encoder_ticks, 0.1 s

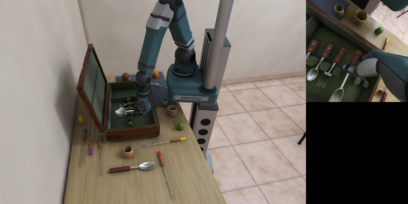R joints -49 20 139 16 -130, 316 237 100, 65 4 -76, -76 7 -65, 0, tips 51 39 120, 21 50 121, 5 40 64. Torso joints 699. Base. Camera 163 1047 842, 6 -78 -63, -100 -7 0
1495,2275,3624,2234,573,0,51,39,120,21,50,121,5,40,64,699,0,0,2048

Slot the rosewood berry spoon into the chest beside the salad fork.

1497,2289,3623,2223,574,0,44,46,120,21,45,119,5,40,63,699,0,0,2048
